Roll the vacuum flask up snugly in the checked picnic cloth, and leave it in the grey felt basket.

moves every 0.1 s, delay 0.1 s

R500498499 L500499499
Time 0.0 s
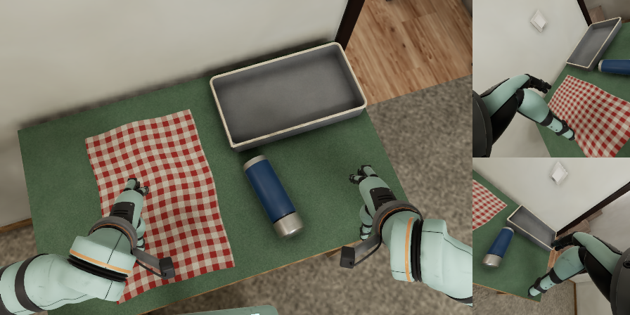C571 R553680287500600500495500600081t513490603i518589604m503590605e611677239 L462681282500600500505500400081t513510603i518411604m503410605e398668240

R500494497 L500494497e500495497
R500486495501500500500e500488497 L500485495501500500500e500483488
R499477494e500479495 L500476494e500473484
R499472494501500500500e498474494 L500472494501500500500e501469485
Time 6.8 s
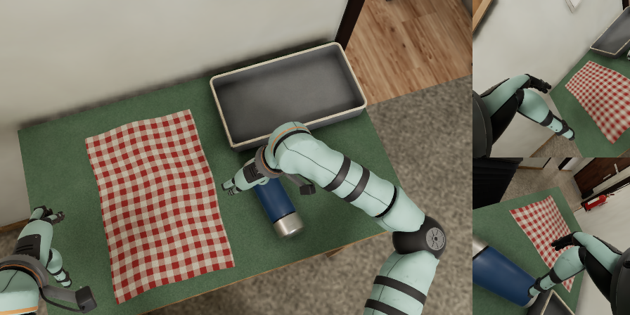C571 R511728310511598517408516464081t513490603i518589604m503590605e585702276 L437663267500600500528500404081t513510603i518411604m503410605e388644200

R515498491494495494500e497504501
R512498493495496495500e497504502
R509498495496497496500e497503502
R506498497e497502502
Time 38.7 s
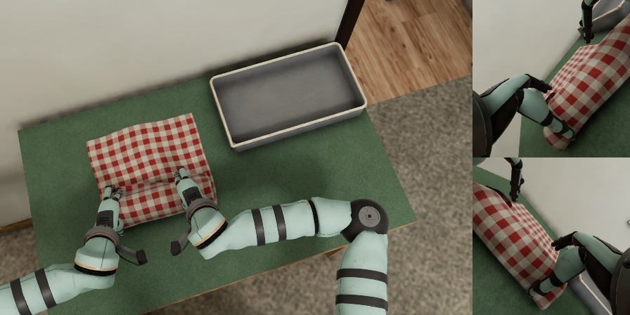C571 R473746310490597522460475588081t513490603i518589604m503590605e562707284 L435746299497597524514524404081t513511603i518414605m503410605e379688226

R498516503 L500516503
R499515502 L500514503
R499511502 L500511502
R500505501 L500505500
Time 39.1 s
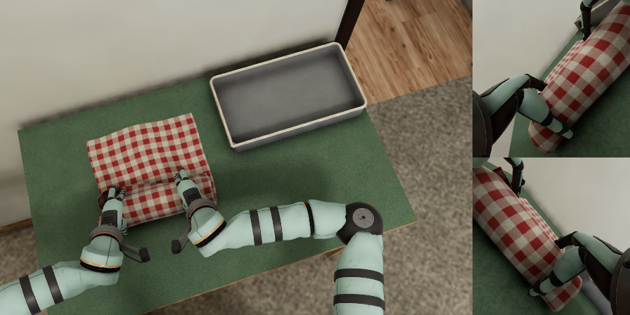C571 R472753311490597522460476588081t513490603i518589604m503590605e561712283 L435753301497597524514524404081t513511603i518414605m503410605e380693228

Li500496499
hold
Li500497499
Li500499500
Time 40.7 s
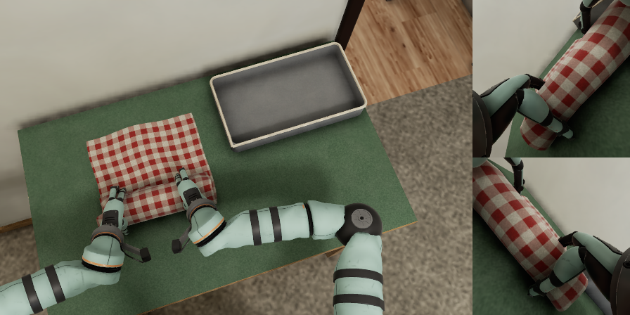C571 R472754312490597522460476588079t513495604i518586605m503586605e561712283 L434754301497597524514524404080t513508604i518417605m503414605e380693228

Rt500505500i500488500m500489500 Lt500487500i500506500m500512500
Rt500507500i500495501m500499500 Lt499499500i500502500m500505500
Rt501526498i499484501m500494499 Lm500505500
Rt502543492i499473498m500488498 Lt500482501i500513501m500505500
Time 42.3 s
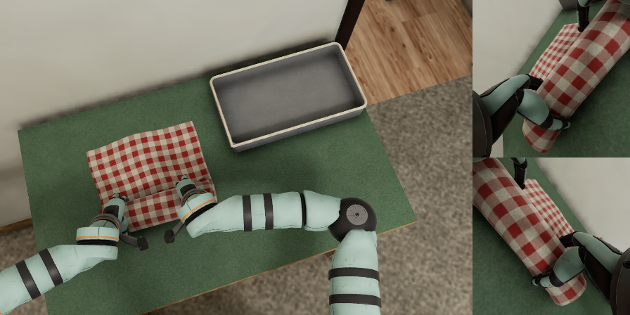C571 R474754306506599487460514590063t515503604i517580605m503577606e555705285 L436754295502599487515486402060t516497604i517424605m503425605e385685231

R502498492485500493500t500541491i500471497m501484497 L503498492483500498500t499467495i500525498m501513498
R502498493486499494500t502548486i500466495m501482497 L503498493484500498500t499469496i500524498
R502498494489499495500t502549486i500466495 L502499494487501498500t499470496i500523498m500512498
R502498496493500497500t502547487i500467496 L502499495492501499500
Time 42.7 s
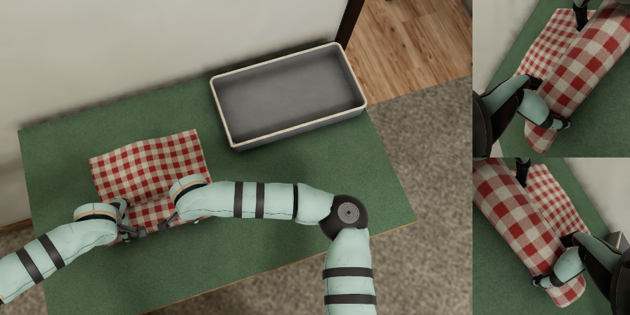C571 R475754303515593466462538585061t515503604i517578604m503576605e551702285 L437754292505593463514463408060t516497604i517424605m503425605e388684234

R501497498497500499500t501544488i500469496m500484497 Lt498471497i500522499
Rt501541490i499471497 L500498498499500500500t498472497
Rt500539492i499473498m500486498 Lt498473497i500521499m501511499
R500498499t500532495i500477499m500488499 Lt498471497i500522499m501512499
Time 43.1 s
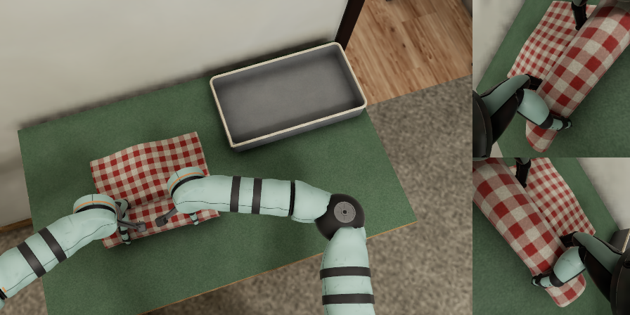C571 R475754302517591461463542583061t515503604i517578604m503576605e550702285 L437754291506591458514458410061t516498604i517424605m503425605e389684234

Rt499528497i500480500m500490499 Lt498469496i500523498
Rt499524498i500483501m500492499 Lt498473498i500521500m500510499
Rt498511502i500492503m500499500 Lt497487502i500508502m500501500
Rt498495501i500503502m500507500 Lt496504501i500495501m500492500
Rt498490500i500507500m500510500 Lt497510500i500491500m500488500
Rt498490498i500506499m501510499 Lt497510498i500492499m500489499
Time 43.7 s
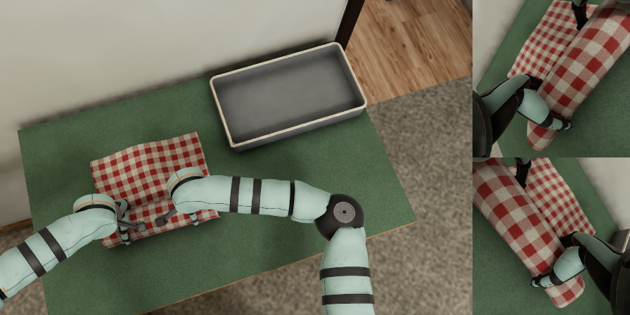C571 R475754302517591461463542583071t514498605i518584606m503580606e550702285 L437754291506591458513458410069t514501605i518419605m503421606e389684234

Rt498493498m500505499 Lt498508498m500494499
Rm500502500 Lt499503500
Rt499500500i500501500 Lt500500501i500500501m500497500
Rt500502500i500499500
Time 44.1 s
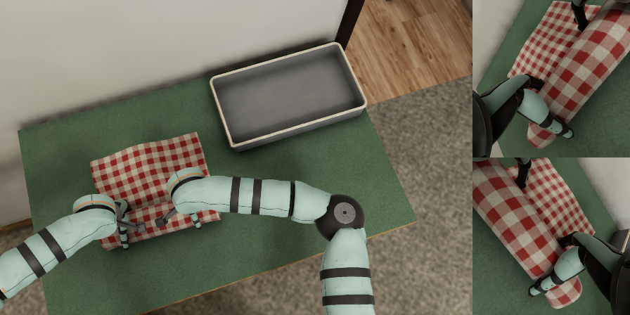C571 R475754302517591462463542583081t512490603i518588605m503586605e550702285 L437754291506591458513458410081t512510603i518413605m503415605e389684234

Rt501503501 Lt501498501m500496500
R500496501 L500496501
R499491503m500502500 L500490503
R498483505501500500500 L500481506502500500500m500499500
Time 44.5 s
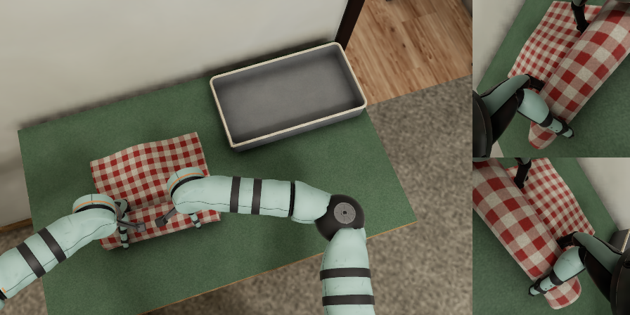C571 R475753302517591462463542583081t513492604i518586605m503587606e550701285 L437753291506591458513458410081t513508604i518415606m503412605e389684234

R497474506503500501500m500500499 L499472507505500501500m500501500
R498470504509500504500m500499500 L497470505511500502500m500502500
R500473500518500508500 L496472500520500503500
R500480492523500510500 L489476494522501503500
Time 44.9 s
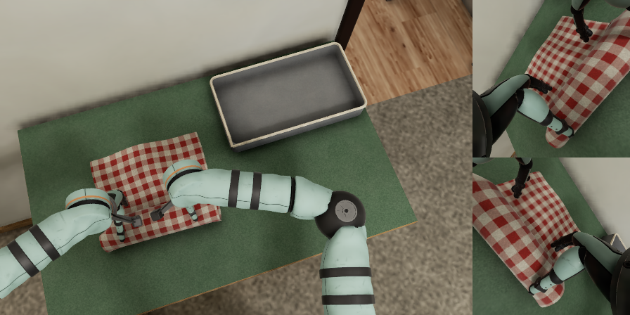C571 R473743305513595471461532587081t513493604i518587605m503587605e552695285 L436743295504595470514470406081t513508604i518415606m503413605e386678230

R497489483523499511500 L475479489517502502500
R493497476523498511500 L462482487512503501500e471497463
R490503470523497511500 L454484486511503501500
R489506466523497511500 L453485485510503501500
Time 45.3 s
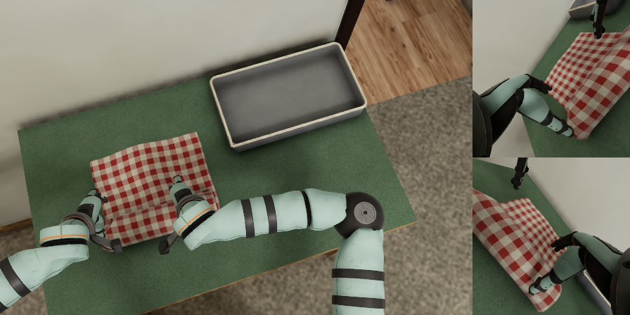C571 R471740299496600507457492590081t513493604i518587605m503586605e557697285 L423734291501600495511495401081t513508604i518415606m503413605e373676213

R489507466523497511500 L456486485508502501500
R491506470519497509500 L464488488506502501500
R494504478514498507500 L476492492504502501500
R497503487509499505500 L488495496502501501500
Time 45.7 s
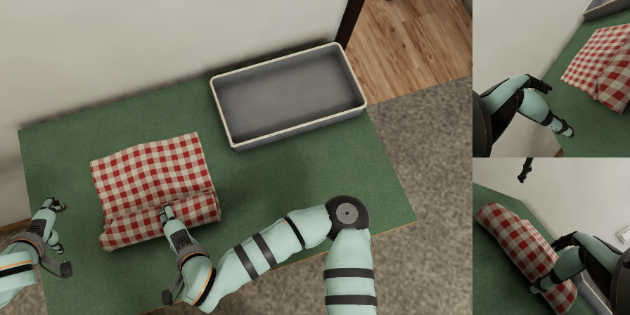C571 R466742286481591537457459580081t513493604i518587605m503586606e550706285 L405729286500600507507507401081t513508604i518415606m503413605e366677196

L497497498501500500500
R501500498
hold
hold
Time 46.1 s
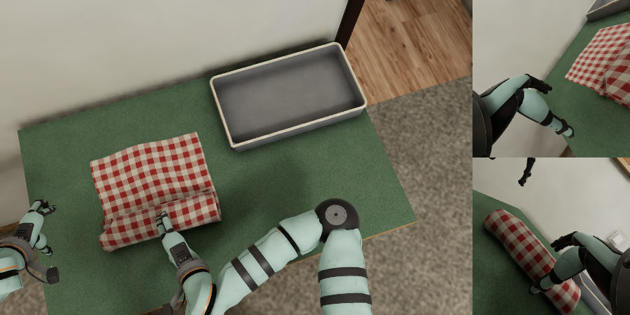C571 R465743284477588541458453578081t513493604i518587605m503586606e549708285 L403729285500600509507509401081t513508604i518415606m503413605e366677195

hold
hold
L502498500
hold
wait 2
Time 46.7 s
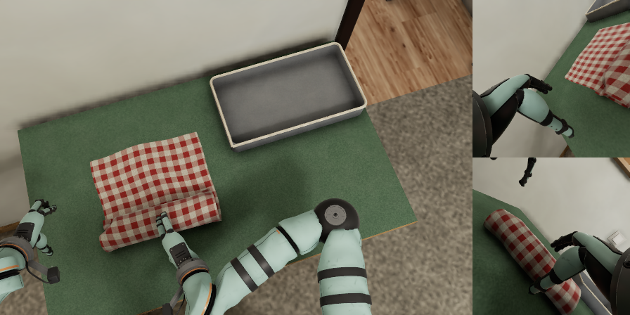C571 R465743284478588541458453578081t513493604i518587605m503586606e549708285 L403729285500600509507509401081t513508604i518415606m503413605e366677195

Rt504502501i500502500m500501500
Rt526518501i501512495m500508499
Rt546543491i503520490m500517497
Rt545565474i504525484m500534486
Rt517573461i504521483m500530485
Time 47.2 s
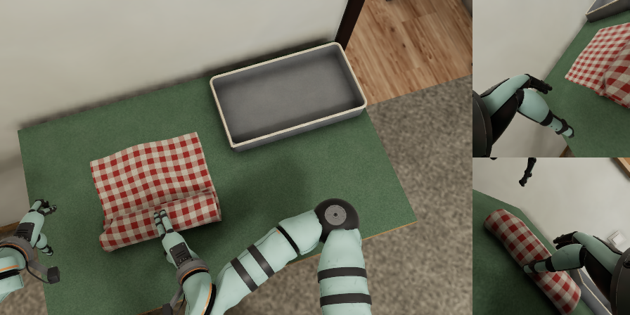C571 R465743284478588541458453578064t558529597i520606595m503605602e549708285 L403729285500600509507509401081t513508604i518415606m503413605e366677195

Rt489558466i502513488
Rm501509493
Ri500504495m501505495
Rt493505498m500504496
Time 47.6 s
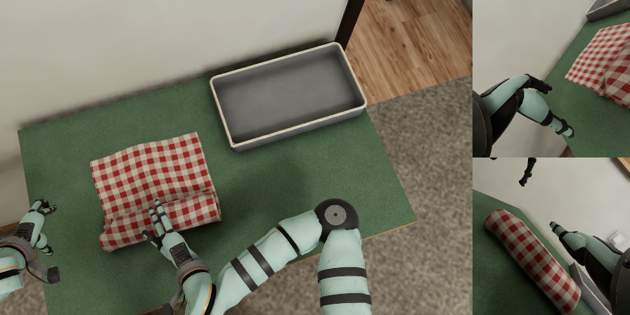C571 R465743284478588541458453578024t550585564i522617586m504626588e549708285 L403729285500600509507509401081t513508604i518415606m503413605e366677195

R501502499i500503496
R501508497
R502517494
R503526492e498518498
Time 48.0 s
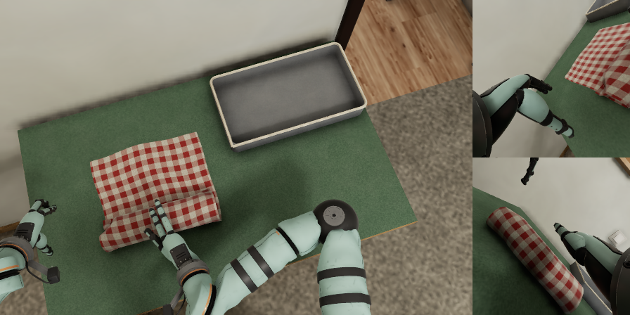C571 R465747283478588541458453578023t547587563i522617586m503629586e549712284 L403729285500600509507509401081t513508604i518415606m503413605e366677195

R503528494e499516498
R501523498e500512498
R497514508e500502499
R493506521i501503497e500492501
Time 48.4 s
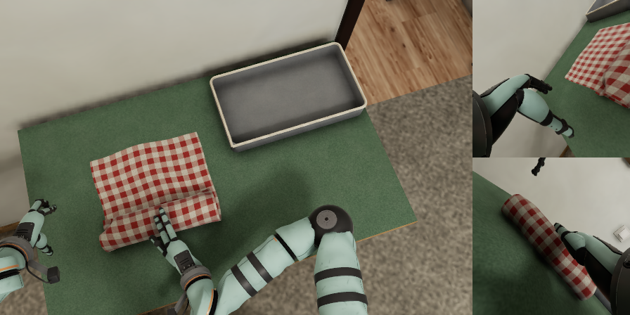C571 R465757283477588542458452577025t547587563i522621582m503629586e548716283 L403728285500600509507509401081t513508604i518415606m503413605e366677195

R489503532i501501498e499486503
R486501539i501501498e497484503
R484500541e494485502
R484499541i502499500e492487501
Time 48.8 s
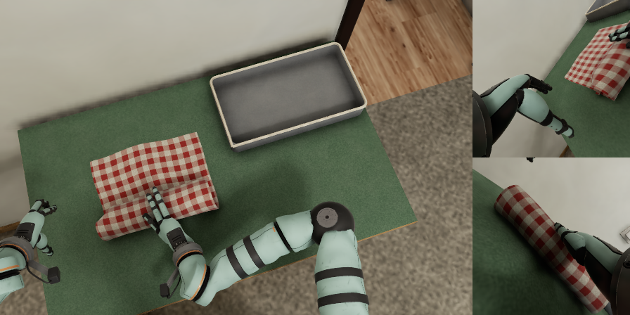C571 R458758299477588542459452578024t546589560i522622580m503629586e547710285 L403729286500600509507509401081t513508604i518415606m503413605e366678195

R484499541e490490501
R484500541t502498502i500501498e487493501
R484500541t502498503i499501498e485495500
R484501542t503497503e482497499
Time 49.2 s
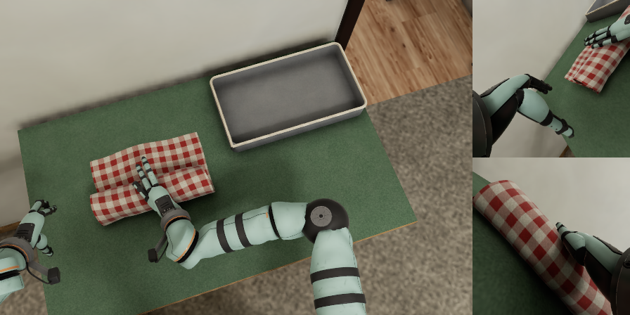C571 R451757317477588541459453578023t545589560i523620583m503629586e542707285 L403729285500600509507509401081t513508604i518415606m503413605e366678195

R484500542t503497504i500501498e479498498
R484502541i500502497e476501496
R485500539e475502495
R486496535e475501495 L501499500
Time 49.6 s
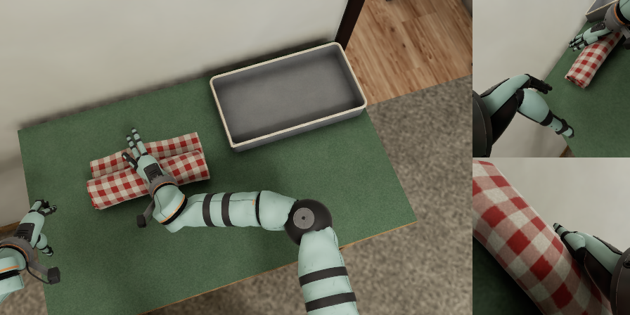C571 R444757335478589540458454578025t548586564i522619584m503629586e533705283 L403728285500600509507509401081t513508604i518415606m503413605e366677195

R494489518
R505482494t500500499
R516482471t499501498
R525490456e529494505
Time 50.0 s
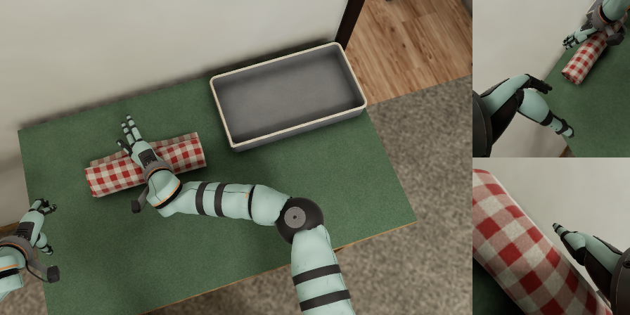C571 R445752334478588541458453578025t547586563i522619583m503629586e536702284 L403729286500600509507509401081t513508604i518415606m503413605e366678195

R527497451t499501499e528498503
R524500455e523501501
R519500464e515502500
R513500476e509502500
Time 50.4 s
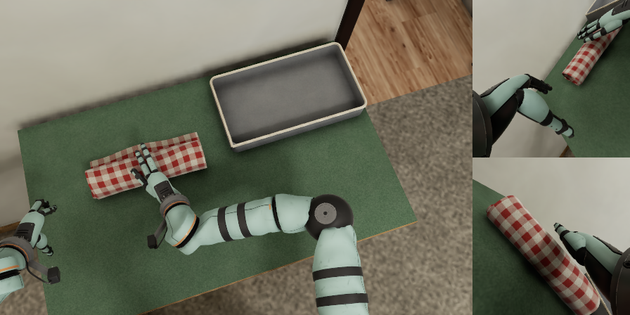C571 R455751316477588542458452577024t547587563i522619583m503629586e546702285 L403728285500600509507509401081t513508604i518415606m503413605e366677195

R508500486
hold
hold
hold
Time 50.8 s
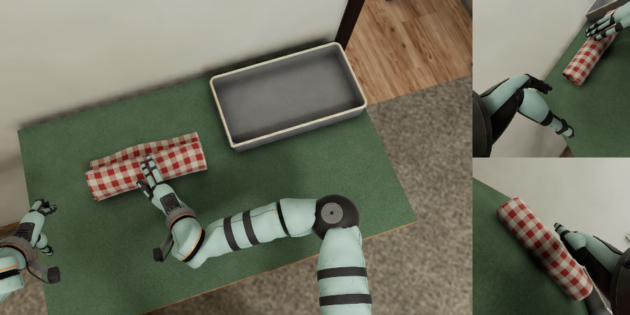C571 R457752312478588541458453578024t546587563i522619583m503629586e548702285 L403729286500600509507509401081t513508604i518415606m503413605e366677195

hold
hold
hold
hold
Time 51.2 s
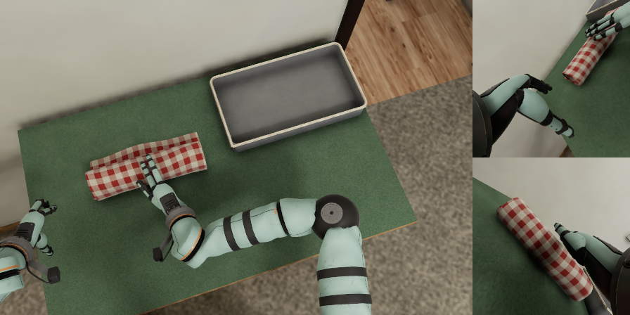C571 R457752312478588541458453578025t546587563i522619583m503629586e548702285 L403729286500600509507509401081t513508604i518415606m503413605e366677195

hold
R502504498
R503509498
R502513501
R500514506
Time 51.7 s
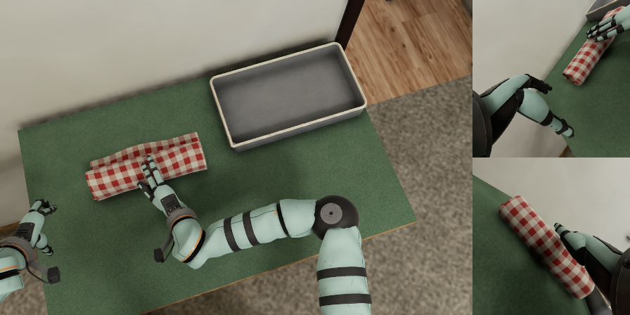C571 R457755312478588541458453578025t546587563i522620583m503629586e548705285 L403729285500600509507509401081t513508604i518415606m503413605e366677195

R495508516e492503500
R490503526i501501498e487498500
R487501534e484497500
R485500538i502499501e481498499
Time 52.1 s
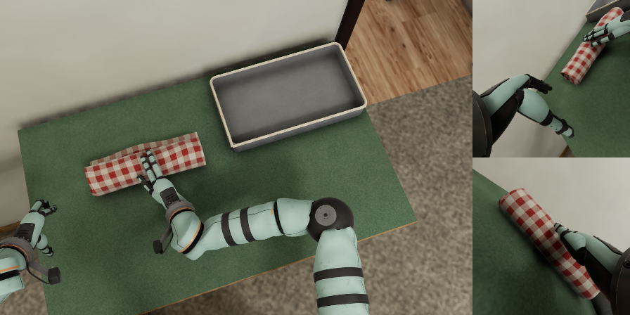C571 R454757321477588542458452578027t546587563i522623578m503629585e543705285 L404728285500600509507509401081t513508604i518415606m503413605e366678195

R485499538i501499501e478500498
R486499538i501498501e475501497
R486499538i501500499e472503495
R485499538i501500498e468505493
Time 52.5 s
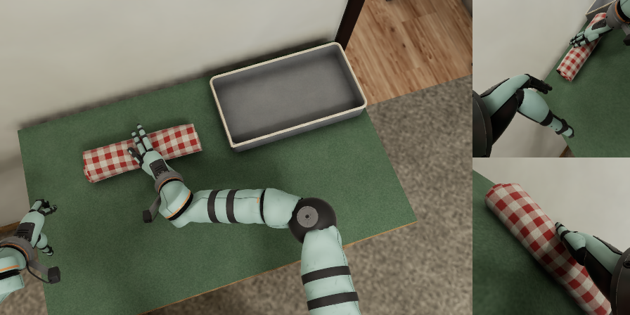C571 R447757338477588541458453578023t545589561i523620582m503629586e534705284 L404729285500600509507509401081t513508604i518415606m503413605e366677195

R485501538t502498503i500502498e462507490
R486498535t502498503
R492486520
R498473503501501499500t502498502i500502498
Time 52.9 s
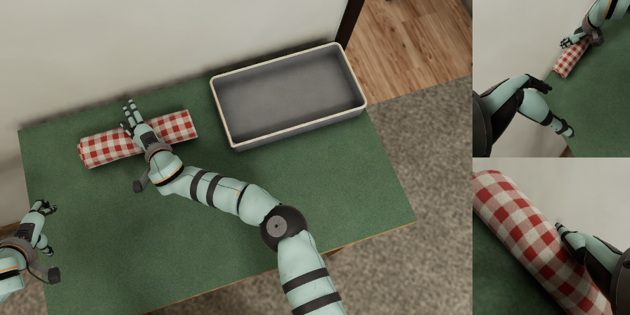C571 R440756353478589540458454578025t546587563i523621581m503629586e521705280 L403729285500600509507509401081t513508604i518415606m503413605e366678195

R504464488498505499500t502499500
R507462479495509498500t500501499
R508465474493511497500e502472500
R507470474493512497500e498474498
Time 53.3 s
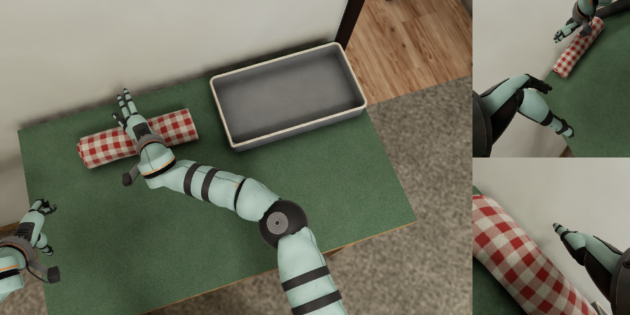C571 R442742348483591538465458584026t548587563i523621581m503629586e525694281 L404728285500600509507509401081t513508604i518415606m503413605e366677195

R505478480494509497500
R503486488496505498500t497501500
R503492494498503499500
hold
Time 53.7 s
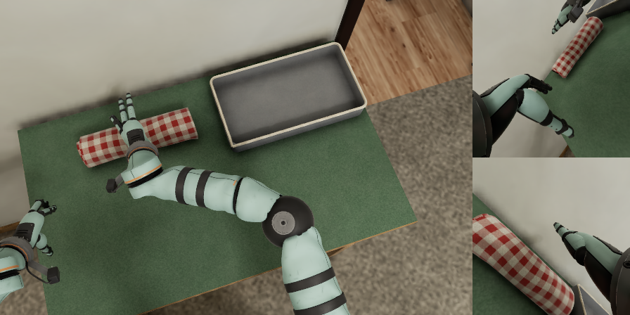C571 R443734341490594533473465590025t546588563i523621581m503629586e525688281 L403729286500600509507509401081t513508604i518415606m503413605e366678195

Rt501500500
hold
hold
Rt501500500i500499501
Rt509495502i499495505m500498502
